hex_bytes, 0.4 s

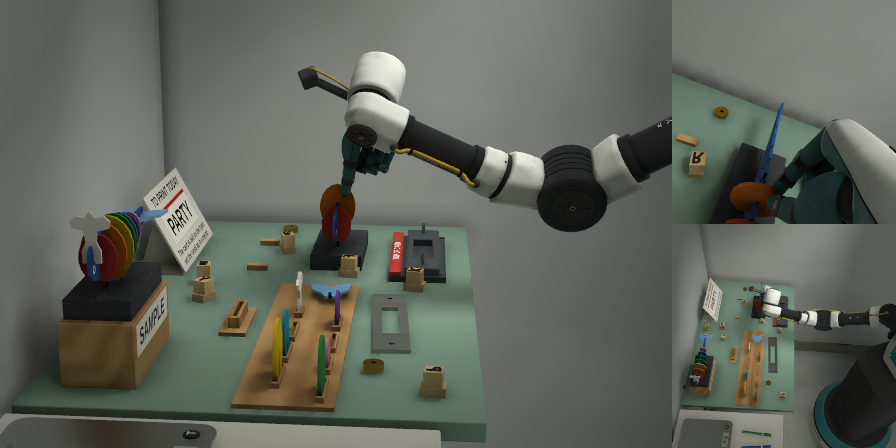R 19 400 1693, -25 96 11, 22 -5 97, 0, tips 15 40 125, 16 55 126, 6 45 64, -10 42 57, -22 42 51. Base. Camera 1326, 0 26 96, 100 0 0

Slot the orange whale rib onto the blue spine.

7BC7F38F2800800800FF2800800800800800800800800800800800800800800800800800800
